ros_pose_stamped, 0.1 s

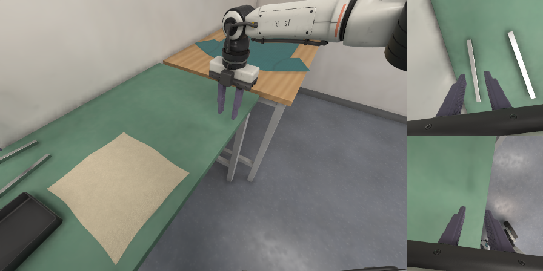R 581 -139 82, 0 0 -100, -66 -75 0, 40. L 521 563 78, 13 13 -98, -70 -69 -19, 40. Base. Camera 148 -9 453, 67 -7 -74, -11 -99 0
right_pose: {position: {x: 0.5814, y: -0.1392, z: 0.0816}, orientation: {x: -0.936, y: 0.351, z: -0.001, w: 0.001}}
right_gripper: {position: 0.0403}
left_pose: {position: {x: 0.5215, y: 0.5628, z: 0.0783}, orientation: {x: -0.919, y: 0.382, z: -0.037, w: 0.087}}
left_gripper: {position: 0.0395}
base: {forward: 0.0000, left: 0.0000, turn_left: 0.000}

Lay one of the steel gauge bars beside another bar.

right_pose: {position: {x: 0.5815, y: -0.1389, z: 0.0816}, orientation: {x: -0.936, y: 0.351, z: -0.001, w: 0.001}}
left_pose: {position: {x: 0.5227, y: 0.5737, z: 0.0483}, orientation: {x: -0.919, y: 0.383, z: -0.038, w: 0.086}}
left_gripper: {position: 0.0235}
base: {forward: 0.0000, left: -0.0001, turn_left: 0.000}
